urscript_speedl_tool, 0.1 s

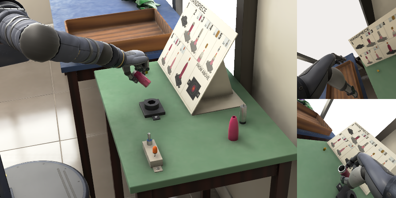R -71 733 1405, 24 94 24, 68 -34 65, 14, tips 15 25 124, 16 63 125, 6 45 62, -10 43 56, -22 41 51. L -123 488 1672, 0 100 0, -92 0 -39, 96, tips 15 12 123, 21 -106 124, 4 -106 125, -13 -107 122, -28 -104 102. Base. Camera 822, -3 51 86, 100 6 0

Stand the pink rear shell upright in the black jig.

speedl(in_tool([-0.051, -0.006, -0.020, -0.19, 0.39, 0.59]), a=5) # right
rq_move(255) # right
set_thumb([0.013, -0.002, 0.002]) # right
set_index([-0.009, 0.004, 0.007]) # right
set_middle([0.000, 0.000, 0.000]) # right
set_ring([0.000, 0.000, 0.000]) # right
set_little([0.000, 0.000, 0.000]) # right
speedl(in_tool([0.000, 0.000, 0.000, 0.00, 0.00, 0.00]), a=5) # left
rq_move(0) # left
set_thumb([0.000, 0.000, 0.000]) # left
set_index([0.000, 0.000, 0.000]) # left
set_middle([0.000, 0.000, 0.000]) # left
set_ring([0.000, 0.000, 0.000]) # left
set_little([0.000, 0.000, 0.000]) # left
set_base([0.000, 0.000, 0.00])
